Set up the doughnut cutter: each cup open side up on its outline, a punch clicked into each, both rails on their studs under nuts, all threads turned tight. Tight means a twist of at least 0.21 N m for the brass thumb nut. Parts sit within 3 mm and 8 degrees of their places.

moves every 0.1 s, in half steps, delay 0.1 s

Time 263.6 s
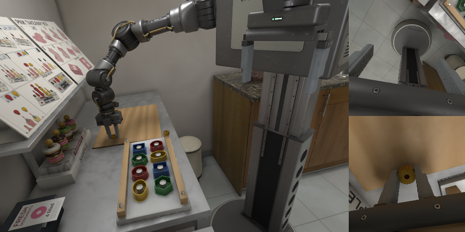C526 R416615446500600500600500505027e445505481 L545529338500600500439500579110e577422297

R505440497500486500500
R508462494501476498500
R511482491501466498500
R513494488500460500500
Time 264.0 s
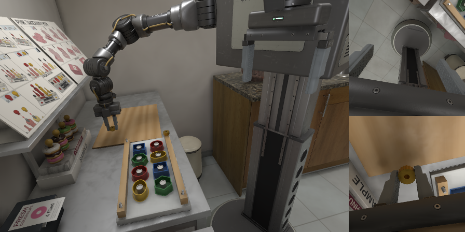C526 R417605446500600500599500516027e445498485 L546529338500600500439500579110e577422297

R514500486500458500500
R516500487500458500500
R516498487500456500500
R516498487500458500500
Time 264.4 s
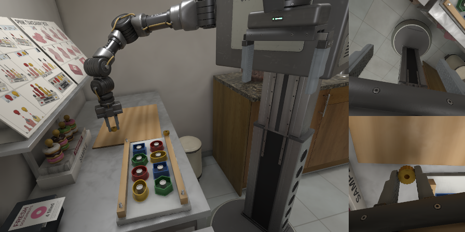C526 R420605443500600500590500543027e445498485 L546529338500600500439500579110e577422297

R514500486500458500500
R513500488500458500500
R515500489500456500500
R516498487500458500500
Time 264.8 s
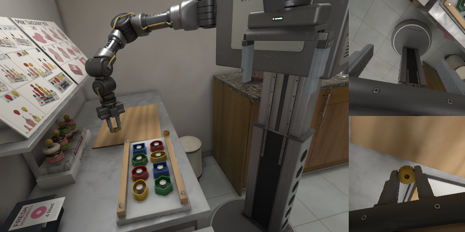C526 R422605441500600500575500566027e445497483 L546529338500600500439500579110e577422297

R516500487500458500500
R515498489500458500500
R515500489500456500500
R513498488500456500500
